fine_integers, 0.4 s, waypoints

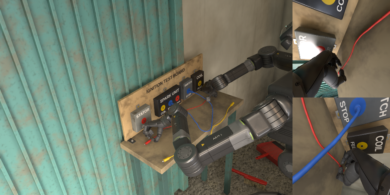R 590 -121 6, 9 -55 -83, 99 9 5, 3, tips 18 34 104, 19 59 106, 6 44 74, -10 41 65, -21 39 59. L 533 419 6, -2 56 -83, -99 -10 -5, 2, tips 18 -34 104, 18 -60 106, 6 -44 73, -10 -40 65, -21 -39 59. Base. Camera -371 1053 925, 70 -50 -52, -63 -77 -10
58983,-12120,607,17845,19275,-4971,258,1790,3390,10444,1850,5940,10562,627,4355,7373,-964,4058,6527,-2120,3873,5877,53250,41868,575,-19863,17648,5568,246,1784,-3419,10411,1845,-5962,10555,610,-4368,7311,-991,-4015,6491,-2109,-3893,5897,0,0,0

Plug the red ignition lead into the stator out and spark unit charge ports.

58984,-12101,205,17835,19271,-4928,671,1713,3117,10602,1787,6267,10790,625,4363,7415,-966,4065,6654,-2117,3914,5935,53266,41857,187,-19859,17635,5534,714,1795,-3103,10681,1777,-6327,10818,643,-4373,7391,-995,-4054,6652,-2109,-3928,5971,0,0,0
